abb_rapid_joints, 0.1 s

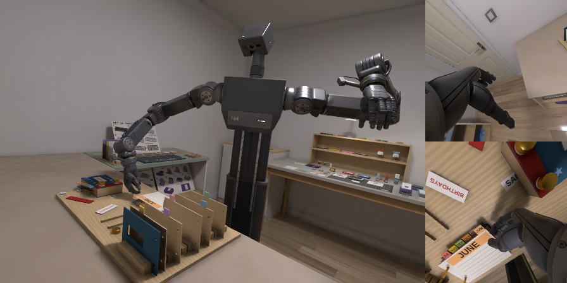R joints -25 67 -5 92 94 -59 97, 324 -401 59, 21 85 -49, -20 -45 -87, 8, tips 13 29 104, 20 49 105, 6 50 105, -8 34 51, -18 33 47. L joints -45 82 68 133 80 -81 36, 396 360 419, 0 0 -100, -100 0 0, 81, tips 13 10 103, 18 -89 104, 3 -90 105, -11 -90 102, -24 -88 86. Torso joints 846. Base. Camera 1102 124 400, -96 -27 -12, -28 95 10
T_ROB_R: MoveAbsJ [-25.5,67.4,-5.1,91.5,93.5,-59.1,96.8], vmax, fine, tool0;
T_ROB_R: g_MoveTo 7.7;
T_ROB_R: Set_thumb [12.6,29.2,104.3];
T_ROB_R: Set_index [19.7,49.0,105.0];
T_ROB_R: Set_middle [5.7,50.1,105.0];
T_ROB_R: Set_ring [-7.8,33.8,50.7];
T_ROB_R: Set_little [-18.3,32.8,46.6];
T_ROB_L: MoveAbsJ [-44.9,82.3,68.2,132.6,79.9,-80.7,36.0], vmax, fine, tool0;
T_ROB_L: g_MoveTo 80.6;
T_ROB_L: Set_thumb [12.6,10.4,103.3];
T_ROB_L: Set_index [17.7,-89.1,104.2];
T_ROB_L: Set_middle [3.4,-89.6,105.2];
T_ROB_L: Set_ring [-10.5,-90.1,102.1];
T_ROB_L: Set_little [-23.6,-87.9,85.7];
Set_torso [845.8];
Set_base [0.0,0.0,0.0];

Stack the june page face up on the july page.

T_ROB_R: MoveAbsJ [-41.7,66.1,13.2,95.7,102.4,-54.3,82.9], vmax, fine, tool0;
T_ROB_R: g_MoveTo 7.2;
T_ROB_R: Set_thumb [12.5,29.1,104.3];
T_ROB_R: Set_index [19.7,48.8,105.3];
T_ROB_R: Set_middle [5.7,50.1,105.1];
T_ROB_R: Set_ring [-7.9,33.8,52.3];
T_ROB_R: Set_little [-18.1,32.8,46.8];
Set_base [0.0,0.1,0.0];
